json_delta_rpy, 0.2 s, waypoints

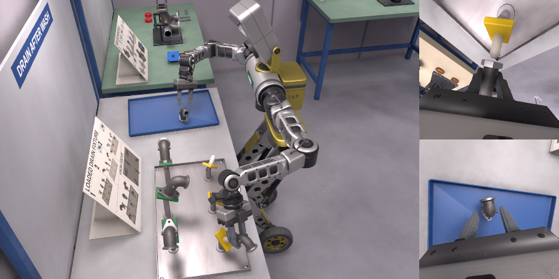R 411 -139 116, 13 36 -92, 90 36 26, 47. L 287 709 130, -8 47 -88, -85 -50 -19, 29. Base. Camera 435 1419 1176, -7 -76 -64, -99 12 -3

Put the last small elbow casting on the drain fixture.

{"right": {"position": {"x": 2.9, "y": 9.0, "z": -23.6}, "rotation": {"roll": 0.0, "pitch": -0.1, "yaw": -0.1}}, "left": {"position": {"x": 5.4, "y": -8.1, "z": -8.0}, "rotation": {"roll": -0.3, "pitch": 0.4, "yaw": 0.1}, "grip": 0.17}}
